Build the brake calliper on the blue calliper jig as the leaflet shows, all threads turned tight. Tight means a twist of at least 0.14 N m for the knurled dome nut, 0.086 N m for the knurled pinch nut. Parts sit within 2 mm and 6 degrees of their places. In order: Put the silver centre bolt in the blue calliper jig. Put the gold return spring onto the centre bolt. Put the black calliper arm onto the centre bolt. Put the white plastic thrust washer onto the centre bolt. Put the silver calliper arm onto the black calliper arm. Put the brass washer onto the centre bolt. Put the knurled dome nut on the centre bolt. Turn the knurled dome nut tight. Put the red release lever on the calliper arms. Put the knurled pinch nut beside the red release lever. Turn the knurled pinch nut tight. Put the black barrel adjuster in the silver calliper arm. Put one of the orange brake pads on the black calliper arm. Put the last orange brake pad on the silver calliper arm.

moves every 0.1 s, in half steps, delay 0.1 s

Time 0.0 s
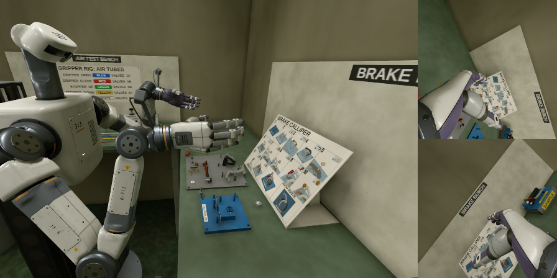C522 R508535369567493574574494433096t515488623i521606624m504606625r487607622l472604602e435618331 L477537470575497434438462431096t515512623i521394624m504394625r487393622l472396602e405603514

hold
B505500500
B518500500
B534500500
B545500500
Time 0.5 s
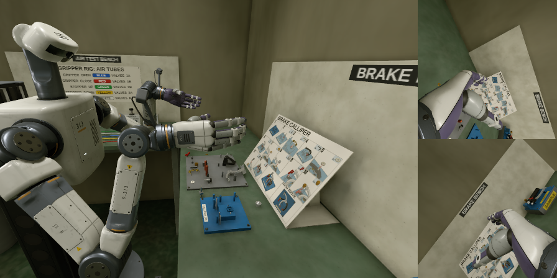C522 R510534369567493574574494433096t515488623i521606624m504606625r487607622l472604602e437618332 L479536471575497434438463431096t515512623i521394624m504394625r487393622l472396602e408603515

B546500500
B537500501
B518500500
B504500492
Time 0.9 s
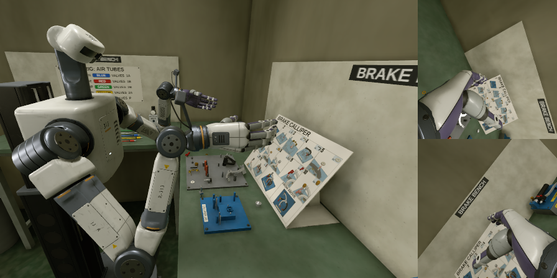C522 R530535372567494574574494433096t515488623i521606624m504606625r487607622l472604602e455618334 L499537474575498434438462431096t515512623i521394624m504394625r487393622l472396602e425603517

B498500475
B498500457
B499500444
B500500442
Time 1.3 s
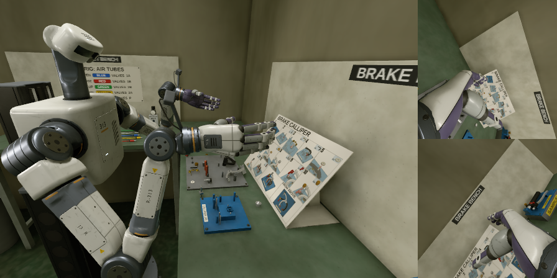C522 R525534363571493570570494428096t515488623i521606624m504606625r487607622l472604602e451618330 L500536466571497430434463435096t515512623i521394624m504394625r487393622l472396602e432603514

B501500450
B500500466
hold
hold
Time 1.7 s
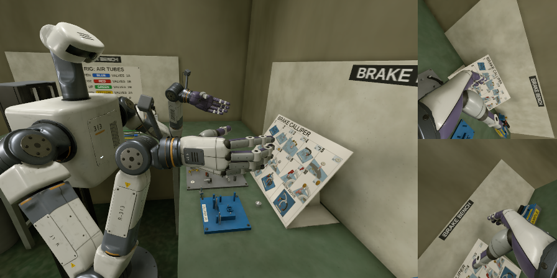C522 R519535341581493559558494419096t515488623i521606624m504606625r487607622l472604602e440618320 L509536447560497420425463445096t515512623i521394624m504394625r487393622l472396602e448603505

hold
hold
hold
hold
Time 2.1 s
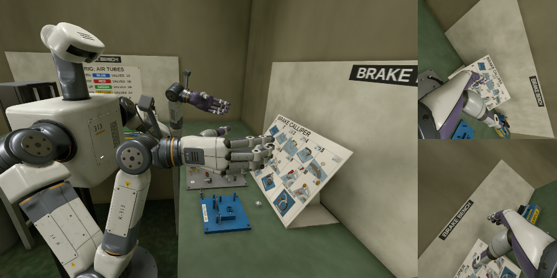C522 R519535342580493559559494419096t515488623i521606624m504606625r487607622l472604602e440618320 L509537448560497420425463445096t515512623i521394624m504394625r487393622l472396602e448603505

R500496500 L500496500
R500486500e500486500 L500486500e500486500
R500472500e498472500 L500472500e498472500
R500460500e498458500 L500460500e498460500
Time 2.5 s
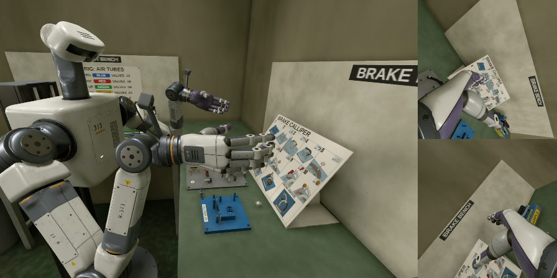C522 R519533342580493559559494419096t515488623i521606624m504606625r487607622l472604602e440617320 L509535448560497420425462445096t515512623i521394624m504394625r487393622l472396602e448602505

R498450500e506452500 L498450500e504452500
R500442500e512446499 L500442500e512444501
R500446500e508448500 L502446500e508448500
R500456500e500454500 L502456500e500454500
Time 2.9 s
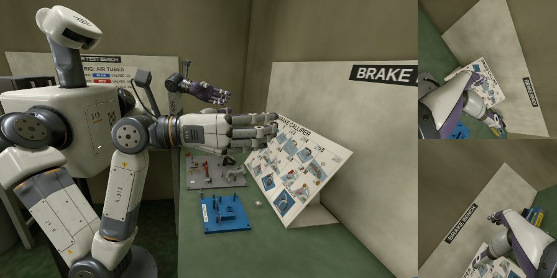C522 R519524342581493559559494419096t515488623i521606624m504606625r487607622l472604602e442608320 L509526448560497420425463445096t515512623i521394624m504394625r487393622l472396602e449593505

R500456500e498456500 L500458500e498456500
R500454500e500454500 L498454500e500456500
R500454500e500454500 L498454500e500454500
R500456500e500454500 L500454500e500454500
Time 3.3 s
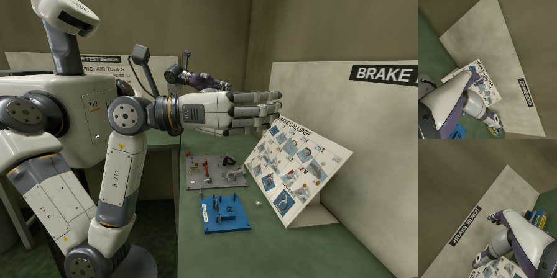C522 R519513342581493559559494419096t515488623i521606624m504606625r487607622l472604602e442598320 L509515448560497420425463445096t515512623i521394624m504394625r487393622l472396602e450583505

R500456500e500456500 L500456500e500456500
R500458500e500458500 L500458500e500458500
R500458500e498458500 L500458500e498458500
R500456500e498456500 L500456500e498456500
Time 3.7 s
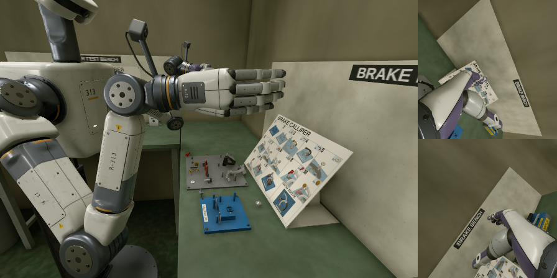C522 R519506342581493559559494419096t515488623i521606624m504606625r487607622l472604602e442590320 L509508448560497420425463445096t515512623i521394624m504394625r487393622l472396602e450575505

R500456500e500454500 L500456500e498456500
R500456500e500456500 L500456500e498456500
R500464500e492462502 L500464500e492464500
R500476500e488472501 L500476500e488474499
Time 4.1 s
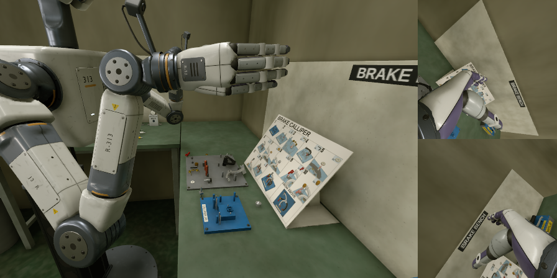C522 R519496342581493559559494419096t515488623i521606624m504606625r487607622l472604602e442581320 L509498448560497420425463445096t515512623i521394624m504394625r487393622l472396602e450566505

L500490500
hold
hold
hold
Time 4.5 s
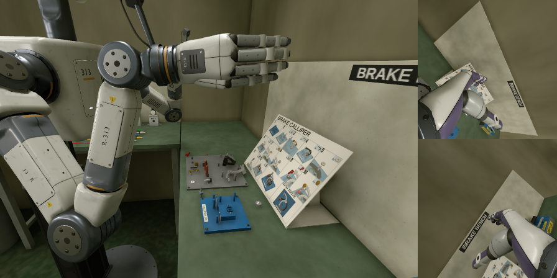C522 R519494342581493559559494419096t515488623i521606624m504606625r487607622l472604602e440577320 L509496448560497420425463445096t515512623i521394624m504394625r487393622l472396602e448563505

hold
hold
Lm500502500
Li498500500m500519499r500511501l500502501
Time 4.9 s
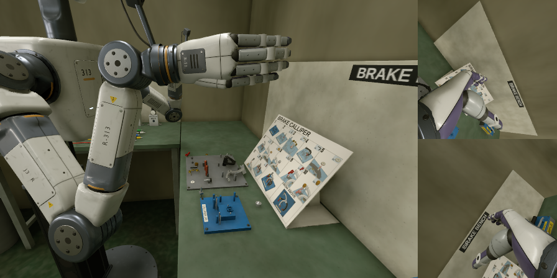C522 R519494342581493559559494419096t515488623i521606624m504606625r487607622l472604602e440577320 L509496448560497420425462445096t515512623i521394624m504394625r487393622l472396602e448562505

Li496500500m500544485r500542494l502524507
Li495500500m502555462r502563467l506554496
Lm502541456r503551448l507561468
Li498500500m502518469l505539455
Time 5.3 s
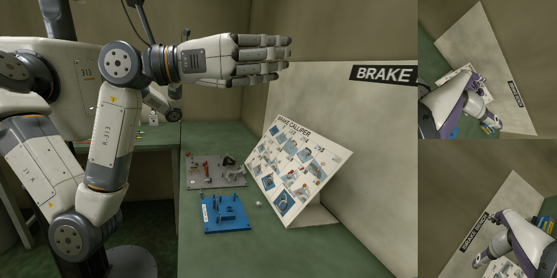C522 R519494342581493559559494419096t515488623i521606624m504606625r487607622l472604602e440577320 L509496448560497420425462445076t515512623i517395624m505447599r488449603l476437606e448562505

Ll501511465
Lm500501494l500499484
Lt500499500i500501500m500500495r500499495l500499494
R500510498498498502500 L500498498502504498500t500488501i500511501l501500497
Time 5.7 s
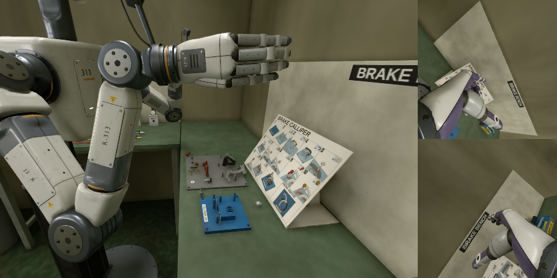C522 R519494342581493559559494419096t515488623i521606624m504606625r487607622l472604602e440577320 L509496448560497420425463445071t515512623i516395624m506457577r490461570l478461562e448562505

R498528494496494504500 L498498496508508496500t500486501i500512501
R495550488494488506500 L499512488514516493500t500485501i500515501r500500499
R493568484494484508500 L495532480521524489500t500487500i500514500
R491584479491480510500 L494556472525530485500t500487500i500513500
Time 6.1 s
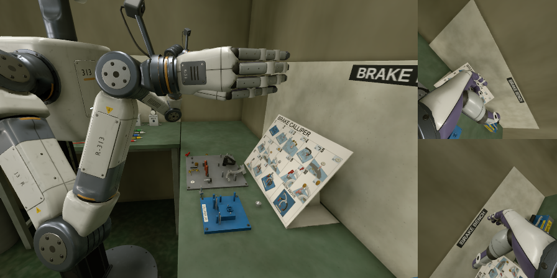C522 R518501341577498563563493423096t515488623i521606624m504606625r487607622l472604602e435579317 L509497446554501416420469449048t515497624i516410625m506456574r490460566l479461560e447563506

R489596479489476509500e396514434 L492570467529534482500t500487500i500512500
R489604479487476511500e390502429 L494578466531536482500t500488500i500512500
R489608479487476511500e392492431 L494582464533536482500t500490500i500512500
R491608479489478511500e403482438 L492582461533536482500t500491500i500510500
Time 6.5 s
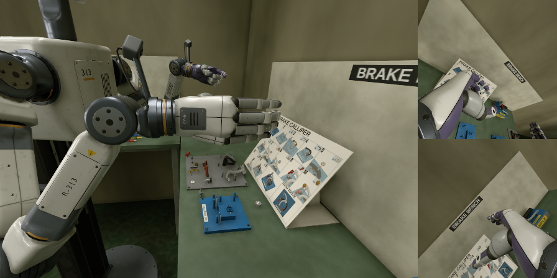C522 R516520337566508574575493434096t515488623i521606624m504606625r487607622l472604602e416582305 L507512439533514407407488465024t515481624i516427625m506457574r490460566l479461560e434570509

R491610479489478509500 L492584461533538480500t500492500i500504500
R491610481489480509500 L492582461533538480500t500497500i499503500
R493610484489480509500 L494582462533536482500i499500500
R493610484489480509500 L492582459533536482500t500495498i500508498m500500499r500500499l500500499
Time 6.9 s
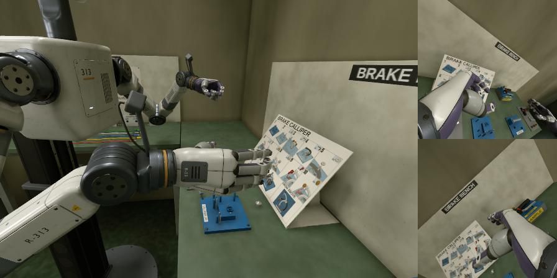C522 R514543334554518582584493446096t515488623i521606624m504606625r487607622l472604602e398578293 L504529431512533406401506489014t515473625i515433625m506457574r490460566l479461560e425570513

R493610484489482509500 L492582457533538482500t500499500i500502500m500500501
R493610484491484510500 L492580457533538482500t500493498i501507498m500500499r500500499
R493612486491484510500e491474475 L492580459535538482500t501489497i502510497m500500497r500500497l500500497
R495604486492484508500 L490580459533536482500t500501501i500498501m500500501r500500501l500500501
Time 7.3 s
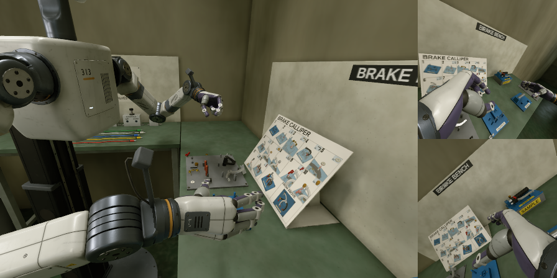C522 R512565331542526587591496458096t515488623i521606624m504606625r487607622l472604602e390567282 L502546423494553415403518518006t515469623i516439624m506457573r490460565l479461559e426568515

R495596490492484506500 L491580457533536480500m500500502l500500501
R494586492494486506500 L491580457533536480500i498492502
R494580492494488506500 L491582457533538482500
R496568492494490506500 L491582457533538482500
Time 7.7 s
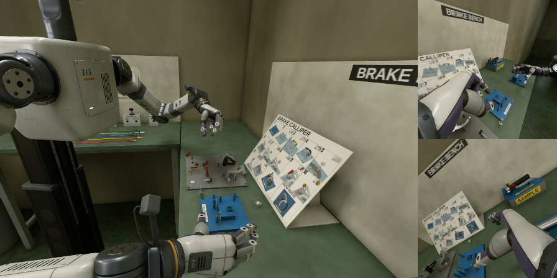C522 R510584329531532589595498467096t515488623i521606624m504606625r487607622l472604602e390571285 L500563415483572433414522546010t515471625i515436625m506457574r490460566l479461559e432567512

R496556494494492504500 L489580455533536482500
R498546496496494504500 L489580455533536482500
R498536496498494502500 L487582455533536482500
R498522496498496502500 L489580457531536482500
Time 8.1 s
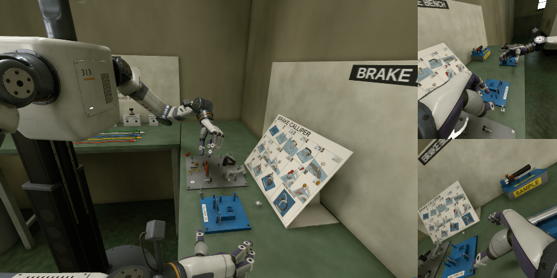C522 R510595328526535590596500473096t515488623i521606624m504606625r487607622l472604602e391575289 L497580407478587456432518571011t515472625i515435625m506457575r490460566l479461559e439569506

L488576459531534482500
L490566463527530484500
L490560467525526485500
L492552473521522489500
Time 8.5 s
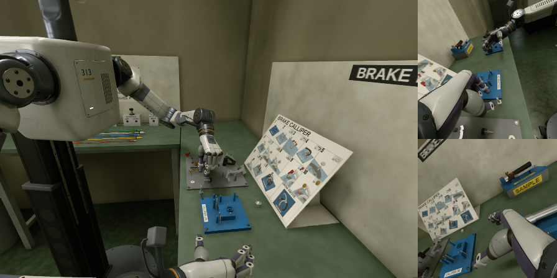C522 R509597327524536590597500474096t515488623i521606624m504606625r487607622l472604602e392576290 L495595400482596480451509587011t515472625i515435625m506457575r490460566l479461559e446570497

L491546477517520491500
L493540484512516493500
L497534490510510493500
L498522494506506494500
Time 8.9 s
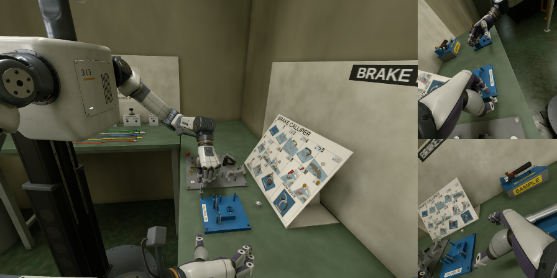C522 R509597327524536590597500474096t515488623i521606624m504606625r487607622l472604602e392576290 L494604397486599493463501593011t515472625i515435625m506457575r490460566l479461559e450571492

L500510498
hold
hold
L500502502
L500510502500500502500
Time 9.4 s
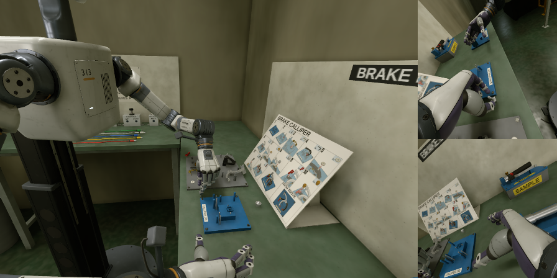C522 R509597327524536590597500474096t515488623i521606624m504606625r487607622l472604602e392576290 L494607396487599495465500594011t515472625i515435625m506457575r490460566l479461559e450571490

L500522502
L498528500
L498530500
L500524500
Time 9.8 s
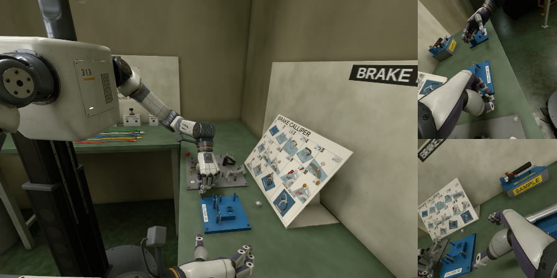C522 R509597327524536590597500474096t515488623i521606624m504606625r487607622l472604602e392576290 L494611397486599495465500594011t515472625i515435625m506457575r490460566l479461559e449572490

L500518500
L500510500
L500504500
hold
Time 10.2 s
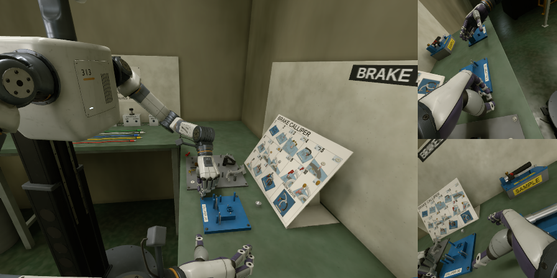C522 R509597327524536590597500474096t515488623i521606624m504606625r487607622l472604602e392576290 L494614397486599495465500594011t515472625i515436625m506457575r490460566l479461559e448573490

Lt500493499i501504500
hold
Lt500494500
Lt500497500i500504500
Lt500500499i500502500
Lt500496498i500506498m500500498r500500498l500500499
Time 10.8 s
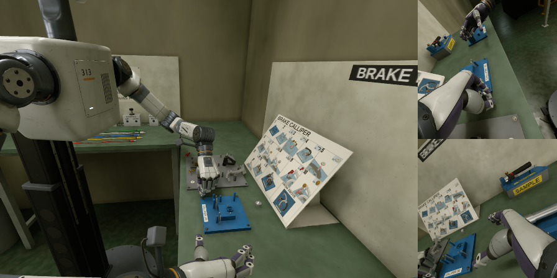C522 R509597327524536590597500474096t515488623i521606624m504606625r487607622l472604602e392576290 L494614397486599495465500594003t515466624i516439625m506457574r490460566l479461559e448573490

Lt501491497i501509497m500500497r500500497l501500497
Lm500500497
Lt501490497m500500497r500500497l501499497
Li502509497m500500497r500500497l501500497
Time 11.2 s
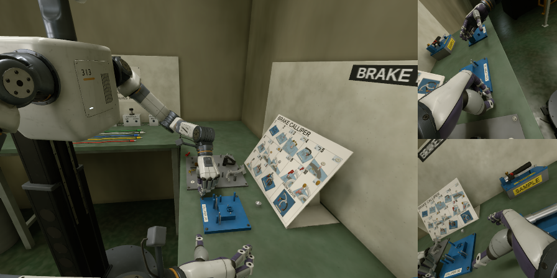C522 R509597327524536590597500474096t515488623i521606624m504606625r487607622l472604602e392576290 L494614397486599495465500594002t515465624i516441625m506456572r490460564l479461557e448573490

Lm500500497l500500498
Lm500500497r500500497l500500498
hold
L500498500500502500500m500500497r500500497l500499498
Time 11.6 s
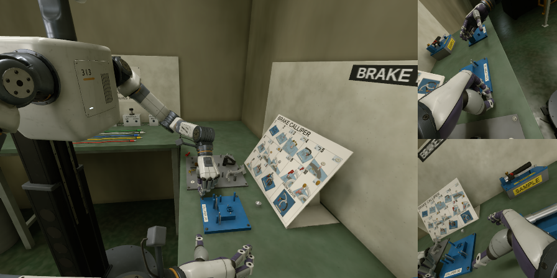C522 R509597327524536590597500474096t515488623i521606624m504606625r487607622l472604602e392576290 L494614397486599495465500594001t515465624i516441625m506456568r491460561l479461554e448573490

L500484500
L502466498500502500500m500500497r499499498l500499498
L513450489500506500500
L525444475502510500500
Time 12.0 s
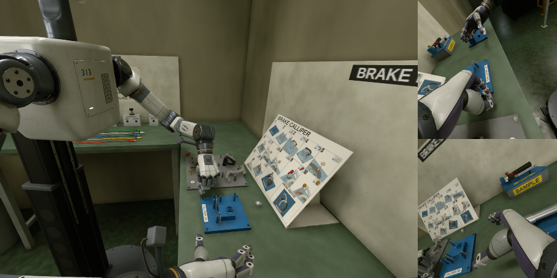C522 R509597327524536590597500474096t515488623i521606624m504606625r487607622l472604602e392576290 L494611397486599495466500594001t515465624i517441625m506456565r490460558l479460552e449572490

L545446455502512500500m500499498r500499499l500499499
L558450439500512500500
L566454432500512500500
L566458434500512500500r500498499
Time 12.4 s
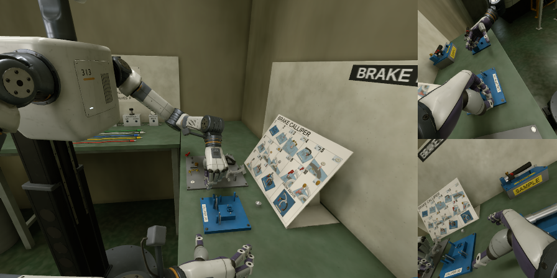C522 R509597327524536590597500474096t515488623i521606624m504606625r487607622l472604602e392576290 L500602391486599497472499596002t515465624i517441625m506456563r490459557l478459551e460567481

L562464438500512500500
L558476441500512500500
L547504455500510498500
L532532468500508498500
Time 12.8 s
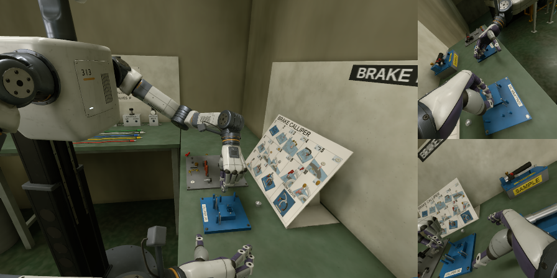C522 R509597327524536590597500474096t515488623i521606624m504606625r487607622l472604602e392576290 L514593376485599498482499598002t515465624i517441625m506455563r490457556l478458551e470560464

L515548485500506498500
L506546494
L500540502
L500530500498502500500
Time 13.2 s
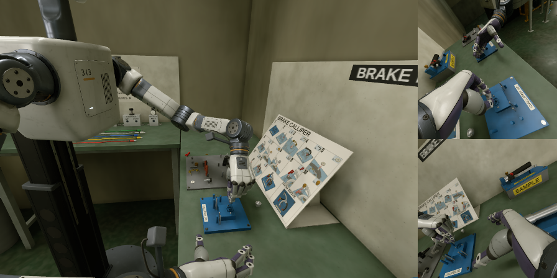C522 R509597327524536590597500474096t515488623i521606624m504606625r487607622l472604602e392576290 L519601372486599499486499599002t515465624i517441625m506455563r490457556l478458551e471559457

L500516500
hold
L500500500
hold
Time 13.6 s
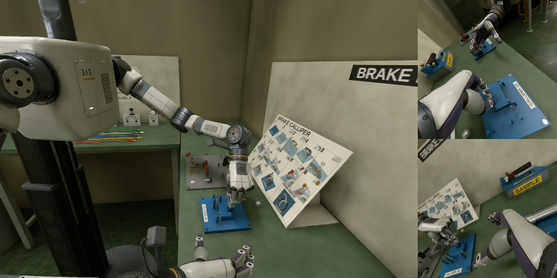C522 R509597327524536590597500474096t515488623i521606624m504606625r487607622l472604602e392576290 L519605372486599498487500599002t515465624i517441625m506455563r490457556l478458551e470560456

hold
L498500500500498498500
L498504502496496496500
L500506504494494496500
L500506504494494496500
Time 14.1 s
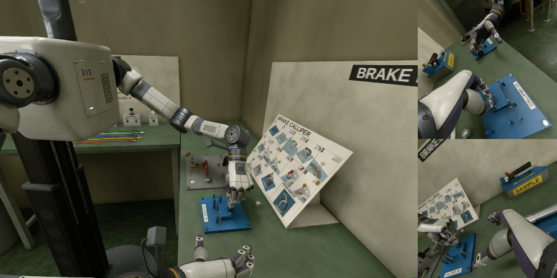C522 R509597327524536590597500474096t515488623i521606624m504606625r487607622l472604602e392576290 L519605372488599497485501599002t515465624i517441625m506455563r490457556l478458551e469561457

L500506502496496498500
L500508502
L500510500
L500510500
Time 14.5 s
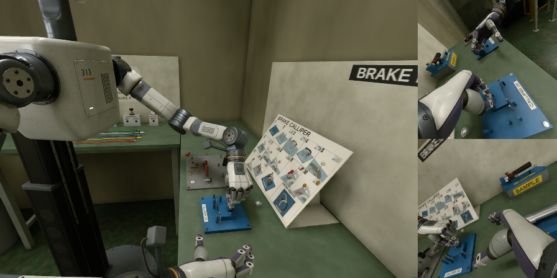C522 R509597327524536590597500474096t515488623i521606624m504606625r487607622l472604602e392576290 L519607372489599494483504598002t515465624i517441625m506455563r490457556l478458551e468563459

L498510498
L500510500
L500510500
L500508500t502491498
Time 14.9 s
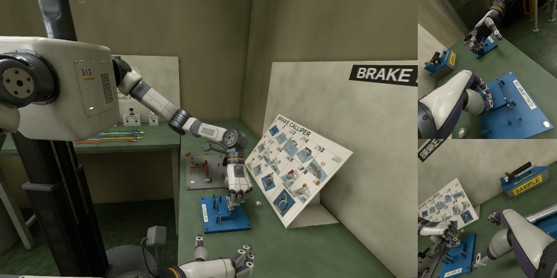C522 R509597327524536590597500474096t515488623i521606624m504606625r487607622l472604602e392576290 L519609372489599494483504598002t515465623i517441625m506455563r490457556l478458551e467564459

L500508500
L500500500
hold
hold
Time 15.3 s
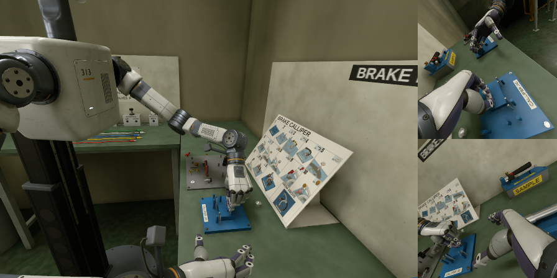C522 R509597327524536590597500474096t515488623i521606624m504606625r487607622l472604602e392576290 L519609372489599494483504598002t516464624i516440625m506455563r490457556l478458551e467564458

hold
hold
hold
Lt501494498i500506498
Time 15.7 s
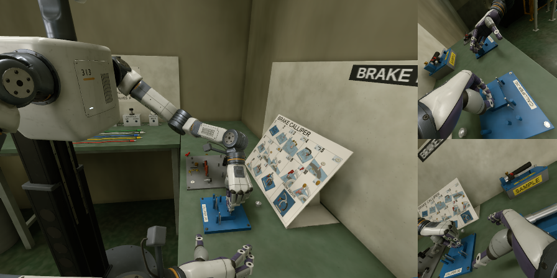C522 R509597327524536590597500474096t515488623i521606624m504606625r487607622l472604602e392576290 L519609372489599494483504598002t516465624i516440625m506455563r490457556l478458551e467564458

L500500502t500499500i500501500
Lt500502500i500499500
Lt500503500i500497500
L500502500
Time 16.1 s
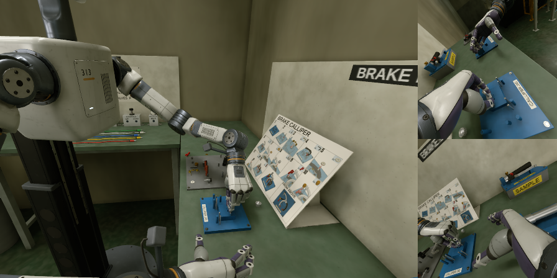C522 R509597327524536590597500474096t515488623i521606624m504606625r487607622l472604602e392576290 L519609372489599494483504598003t516465624i516439625m506455563r490457556l478458551e467564459

hold
L500498500t500503501i500499500
L500488500t500504501
L500476500i500499500
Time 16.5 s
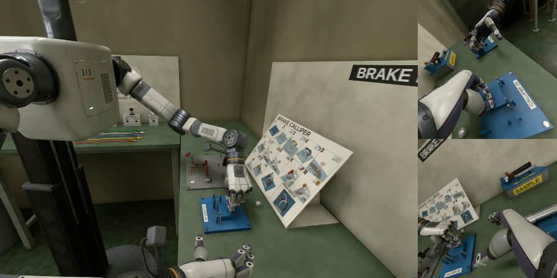C522 R509597327524536590597500474096t515488623i521606624m504606625r487607622l472604602e392576290 L518608372489599494483504598005t516466624i516437625m506455563r490457556l478458551e467564459

L500462500t500503500m500500501r500501501l500500501
L500460500m500501505r500502504l500501503
L500474500t499501500i499500500m500501506l501503504
Li499500500r500501507l500501504
